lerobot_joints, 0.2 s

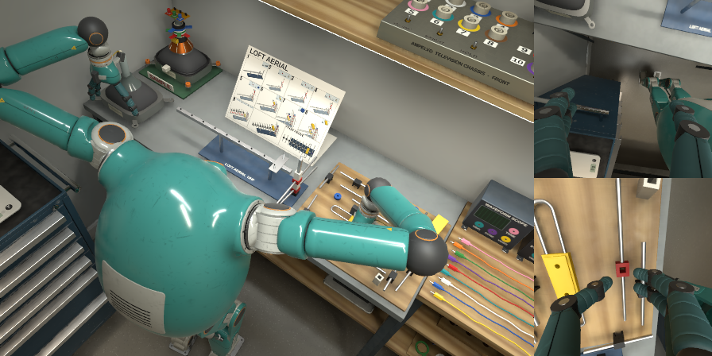R joints 63 106 -74 124 96 -66 -136, 296 -413 69, -12 3 -99, -98 17 12, 28, tips 0 -23 146, 12 22 147, -12 22 146. L joints 93 130 -51 135 -50 100 -55, 215 377 334, 0 0 -100, 0 -100 0, 126, tips 0 75 145, 12 -74 147, -12 -74 147. Torso joints 466. Base. Camera -432 -409 1186, 57 24 -78, 46 -89 6
{"right_j1.pos": 63.2, "right_j2.pos": 105.8, "right_j3.pos": -73.8, "right_j4.pos": 124.5, "right_j5.pos": 95.7, "right_j6.pos": -66.0, "right_j7.pos": -136.3, "right_grip.pos": 23, "right_thumb_x.pos": 0.0, "right_thumb_y.pos": -23.4, "right_thumb_z.pos": 145.8, "right_index_x.pos": 11.5, "right_index_y.pos": 22.2, "right_index_z.pos": 146.6, "right_middle_x.pos": -11.5, "right_middle_y.pos": 22.2, "right_middle_z.pos": 146.4, "left_j1.pos": 93.4, "left_j2.pos": 130.1, "left_j3.pos": -50.8, "left_j4.pos": 135.2, "left_j5.pos": -50.0, "left_j6.pos": 99.6, "left_j7.pos": -55.0, "left_grip.pos": 100, "left_thumb_x.pos": 0.0, "left_thumb_y.pos": 75.1, "left_thumb_z.pos": 145.4, "left_index_x.pos": 11.5, "left_index_y.pos": -74.0, "left_index_z.pos": 146.6, "left_middle_x.pos": -11.5, "left_middle_y.pos": -74.0, "left_middle_z.pos": 146.6, "t1.pos": 465.5, "forward.pos": 0.0, "left.pos": 0.0, "turn_left.pos": 0.0}

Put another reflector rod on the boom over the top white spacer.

{"right_j1.pos": 62.8, "right_j2.pos": 105.4, "right_j3.pos": -74.0, "right_j4.pos": 124.3, "right_j5.pos": 95.2, "right_j6.pos": -65.6, "right_j7.pos": -136.2, "right_grip.pos": 23, "right_thumb_x.pos": 0.0, "right_thumb_y.pos": -23.3, "right_thumb_z.pos": 145.9, "right_index_x.pos": 11.5, "right_index_y.pos": 22.1, "right_index_z.pos": 145.9, "right_middle_x.pos": -11.5, "right_middle_y.pos": 22.3, "right_middle_z.pos": 146.3, "left_j1.pos": 93.4, "left_j2.pos": 130.1, "left_j3.pos": -50.8, "left_j4.pos": 135.2, "left_j5.pos": -50.0, "left_j6.pos": 99.6, "left_j7.pos": -54.9, "left_grip.pos": 100, "left_thumb_x.pos": 0.0, "left_thumb_y.pos": 75.1, "left_thumb_z.pos": 145.4, "left_index_x.pos": 11.5, "left_index_y.pos": -74.0, "left_index_z.pos": 146.6, "left_middle_x.pos": -11.5, "left_middle_y.pos": -74.0, "left_middle_z.pos": 146.6, "t1.pos": 465.5, "forward.pos": -0.1, "left.pos": 0.0, "turn_left.pos": 0.0}
